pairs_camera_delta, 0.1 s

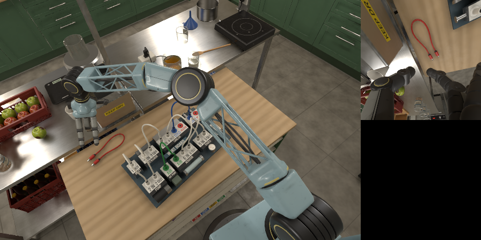R -436 13 1051, -15 59 79, 23 80 -55, 26, tips 0 -26 176, 30 125 157, 0 24 178, -30 122 159. Base. Camera 1087, -7 -55 -83

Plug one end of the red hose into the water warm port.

position x=-29 y=+56 z=+29 rotation rx=-0.5 ry=-7.6 rz=-14.1 grip=-1 thumb thumb_x=+0 thumb_y=+0 thumb_z=+0 index index_x=+0 index_y=+0 index_z=+0 middle middle_x=+0 middle_y=+1 middle_z=+0 ring ring_x=+0 ring_y=+3 ring_z=-3 | base forward=+0 left=+0 turn_left=+0.0
